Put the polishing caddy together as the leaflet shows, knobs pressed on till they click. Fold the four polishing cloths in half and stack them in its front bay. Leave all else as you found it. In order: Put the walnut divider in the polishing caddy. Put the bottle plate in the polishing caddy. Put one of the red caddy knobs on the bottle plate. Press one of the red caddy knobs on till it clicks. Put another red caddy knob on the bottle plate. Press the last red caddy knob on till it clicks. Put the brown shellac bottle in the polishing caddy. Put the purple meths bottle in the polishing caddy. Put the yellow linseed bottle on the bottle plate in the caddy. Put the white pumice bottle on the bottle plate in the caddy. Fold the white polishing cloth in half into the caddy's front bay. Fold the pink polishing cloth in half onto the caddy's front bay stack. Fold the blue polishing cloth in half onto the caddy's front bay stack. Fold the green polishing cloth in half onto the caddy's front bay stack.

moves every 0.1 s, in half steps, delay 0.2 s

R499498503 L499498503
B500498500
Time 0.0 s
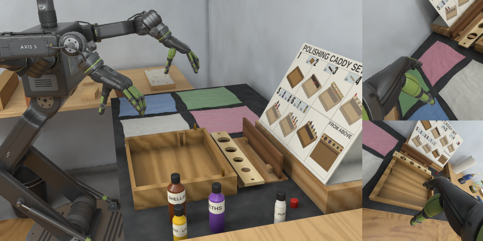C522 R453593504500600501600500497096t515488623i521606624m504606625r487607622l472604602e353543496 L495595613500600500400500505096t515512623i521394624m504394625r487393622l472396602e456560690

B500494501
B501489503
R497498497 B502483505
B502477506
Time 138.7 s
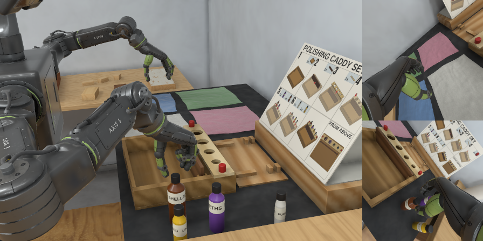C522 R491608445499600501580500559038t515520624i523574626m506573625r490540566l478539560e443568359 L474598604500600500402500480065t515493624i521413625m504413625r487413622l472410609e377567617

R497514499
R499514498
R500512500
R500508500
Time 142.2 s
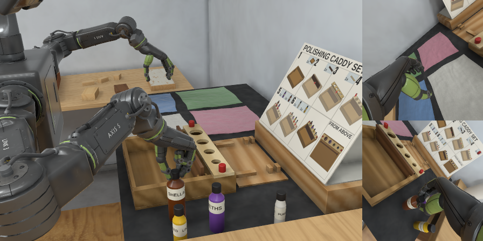C522 R490609445500600501580500559013t515532624i524561625m506560625r490542556l478541551e443568359 L474598604500600500402500480065t515493624i521413625m504413625r487413622l472410609e377567617

R497452499
R499448498
R498446501500498500500
R501444506
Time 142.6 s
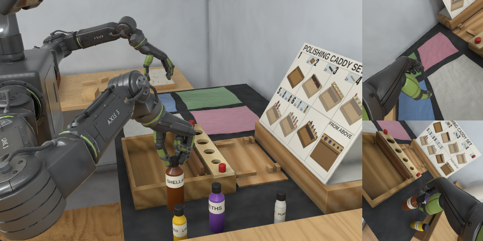C522 R490599445500600501581500559013t515532624i525561626m506560625r490543556l478542551e445567359 L474598604500600500402500480065t515493624i521413625m504413625r487413622l472410609e377567617

R503450516
R504460531500502500500e541480524
R507474543e548480532
R509488551e553486536
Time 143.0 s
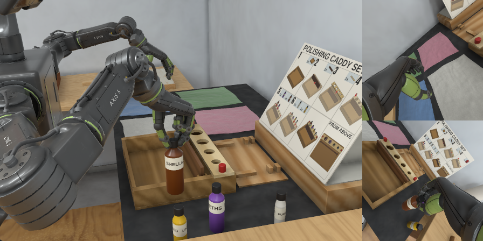C522 R491589447500600500580500560013t515532624i525561626m506560625r490543556l478542551e451564363 L474598604500600500402500480065t515493624i521413625m504413625r487413622l472410609e377567617

R508496553e553490543
R508498553500502500500e551492543
R508498553
R508498553
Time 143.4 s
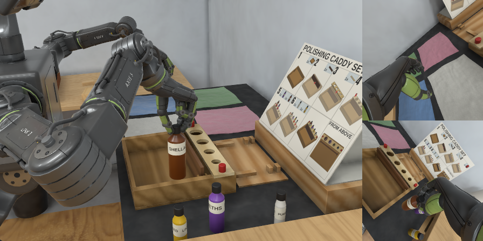C522 R493587458500600500581500559013t515532624i525561626m506560625r490543556l478542551e462561372 L474598604500600500402500480065t515493624i521413625m504413625r487413622l472410609e377567617

R507498551500502500500
R509498551
R507496551502502499500
R507496551
